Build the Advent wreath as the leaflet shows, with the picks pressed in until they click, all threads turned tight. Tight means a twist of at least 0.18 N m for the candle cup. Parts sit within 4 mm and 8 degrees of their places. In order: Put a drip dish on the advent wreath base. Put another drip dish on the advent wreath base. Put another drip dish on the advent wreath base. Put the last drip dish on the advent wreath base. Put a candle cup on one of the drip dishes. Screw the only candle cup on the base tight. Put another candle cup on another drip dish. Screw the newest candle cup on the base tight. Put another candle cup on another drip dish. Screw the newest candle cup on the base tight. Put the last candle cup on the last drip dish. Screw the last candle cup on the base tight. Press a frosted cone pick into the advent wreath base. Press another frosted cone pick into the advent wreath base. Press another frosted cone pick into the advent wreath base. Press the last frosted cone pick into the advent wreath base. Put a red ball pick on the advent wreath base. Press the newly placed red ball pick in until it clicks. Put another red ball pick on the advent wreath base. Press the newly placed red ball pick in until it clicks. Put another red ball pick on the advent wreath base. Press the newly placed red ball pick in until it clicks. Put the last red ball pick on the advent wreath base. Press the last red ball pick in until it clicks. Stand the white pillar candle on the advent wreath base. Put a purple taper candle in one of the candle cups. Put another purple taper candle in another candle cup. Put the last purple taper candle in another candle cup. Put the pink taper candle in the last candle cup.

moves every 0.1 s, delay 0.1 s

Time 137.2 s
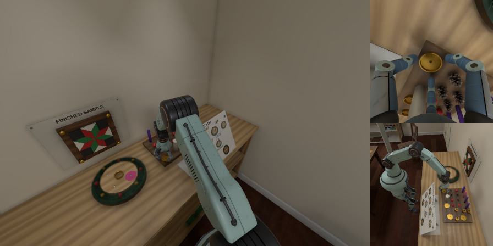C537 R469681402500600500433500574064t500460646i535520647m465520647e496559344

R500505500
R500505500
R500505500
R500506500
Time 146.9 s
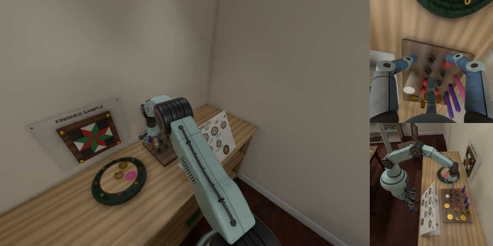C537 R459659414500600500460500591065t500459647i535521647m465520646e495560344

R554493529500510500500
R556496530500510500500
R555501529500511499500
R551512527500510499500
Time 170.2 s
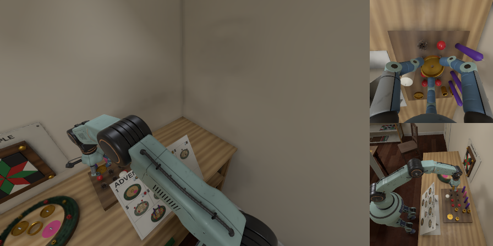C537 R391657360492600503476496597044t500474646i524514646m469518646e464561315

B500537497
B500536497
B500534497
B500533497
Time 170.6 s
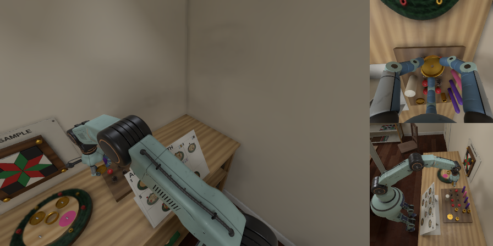C537 R391657360492600503476496597044t500474646i524514646m469518646e464561316

Rm514489495 B500531497
B501527498
B501523498
R501500501 B500520498
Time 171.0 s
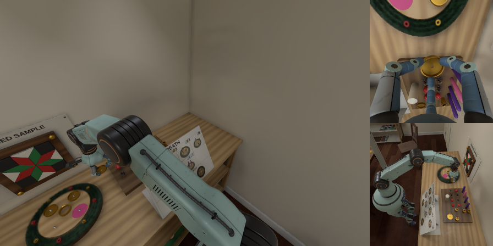C537 R391657360492600503476495597044t500474646i523514646m468517646e465561317

B500516499
B500511499
B500506499
Ri489491495m514490495
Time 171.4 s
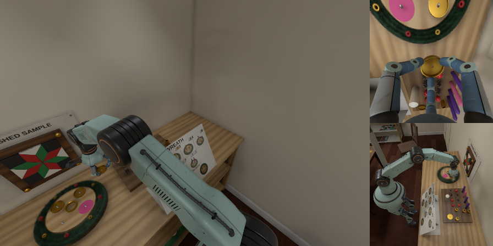C537 R391657360492600503476495597044t500474646i523514646m468517646e465561316

hold
hold
hold
hold
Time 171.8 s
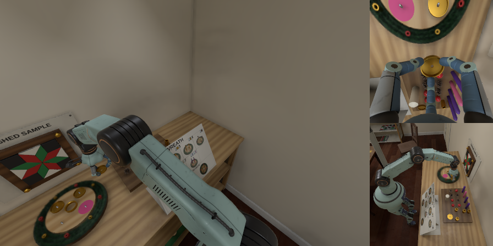C537 R391657360492600503476496597044t500474646i523514646m468517646e464561316

R496501492
R490503482
R483506469500499500500
R479508460500498500500
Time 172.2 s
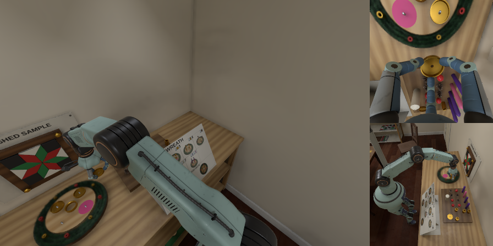C537 R388658355492600503476496597044t500474646i523514646m468517646e463561314

R476509453500498500500
R473510449500498500500
R472511449500498500500
R472512448500498500500
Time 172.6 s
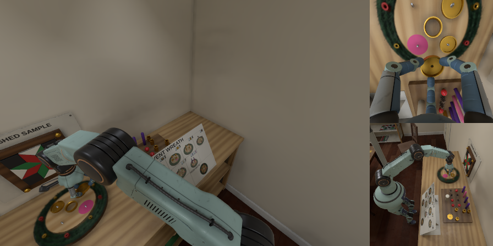C537 R376663331492600503473495596044t500474646i523514646m468517646e455564302

R473513450499498501500t499511496i490491495m515491495
R476514454499498501500
R481516464500498500500
R487518476
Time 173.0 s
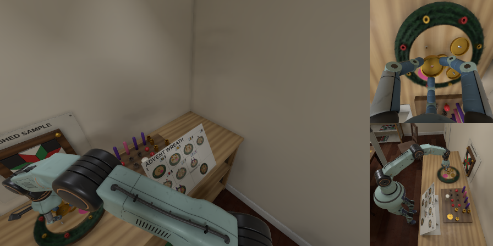C537 R367668313492600502470496595044t500474646i524514646m469518646e450570294

R493519487
R498516497
R500509500
hold
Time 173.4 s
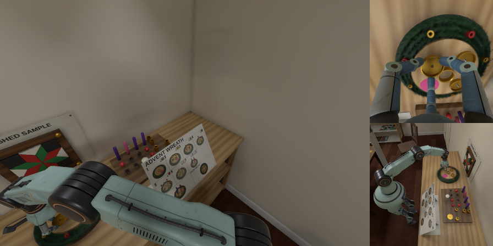C537 R364675309492600502469495595044t500474646i524513646m469518646e447577291

hold
R500500500
hold
R501500498
R501500497
R501501497
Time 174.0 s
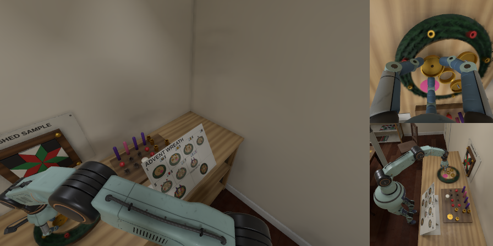C537 R364676308492600502469496595044t500474646i524513646m469518646e447577291

R500502499
R500503500
R500503500
R500502500
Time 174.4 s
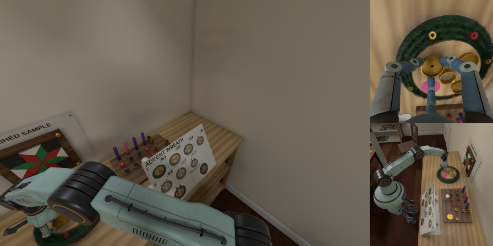C537 R364676308492600502469495595044t500474646i524513646m469518646e447577291

R500502500
Rt499511496i490492495m514489495
R500501500
R500501500
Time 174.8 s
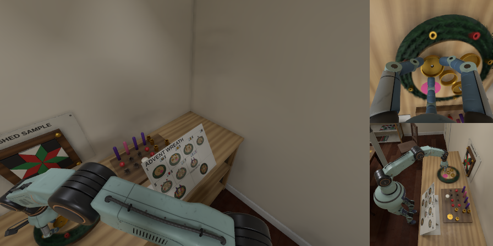C537 R364677308492600502469496595044t500474646i524513646m469518646e447578291

R500502500
R500502500
R500502500
R500502500
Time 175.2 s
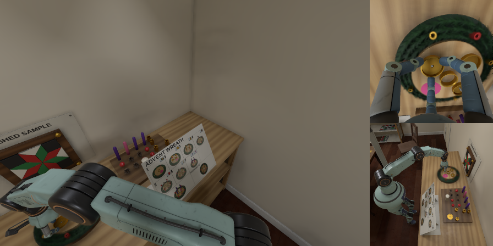C537 R364678308492600502469496595044t500474646i524513646m469517646e446578291

R500503500
R500504500
R500504500
R500504500
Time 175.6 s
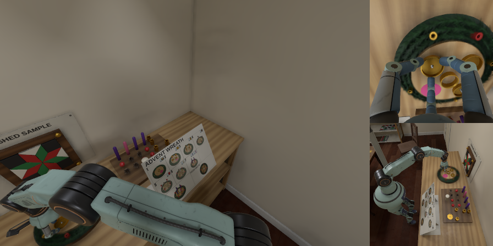C537 R364680308492600502469496595044t500474646i524513646m469517646e446579291

R500504500
R500500500
Rt499511496i491492496
hold
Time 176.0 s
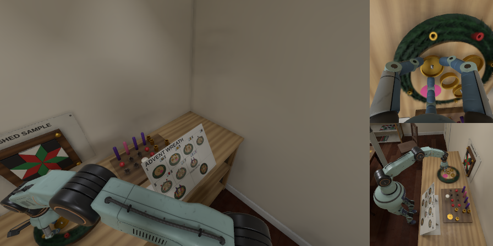C537 R364680308492600502469495595044t500473646i524513646m468517646e446579291

hold
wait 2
Rt499511496i492493496m513491495
Rt500505499i496497499m506496499
Rt500499500i501500500m499500500
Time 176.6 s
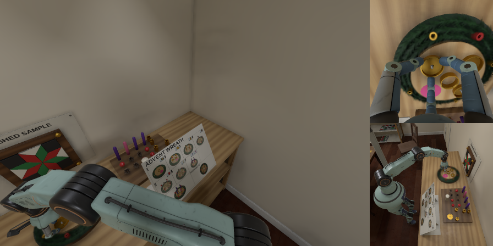C537 R364680308492600502469495595044t500473646i524513646m469517646e446579291

Rt500497500i502501500m497501500
Rt500496500i504503500m496502500
Rt500488499i511507500m492505500
Rt500489500m494504501
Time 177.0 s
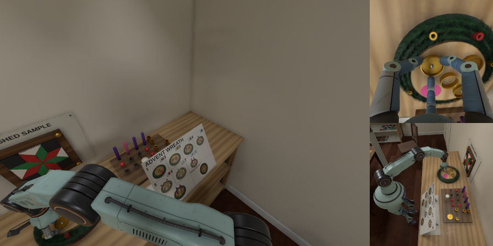C537 R364680308492600502469495595049t500470646i526514646m466518646e446579291

Ri507504501m499502501
Rm503499500
R501493500m504498500
R501483501
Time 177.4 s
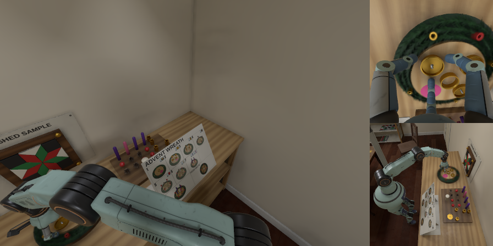C537 R364680308492600502469495595067t500460646i535520647m463522647e446580291

R506470506
R513461512
R523461523
R533468534
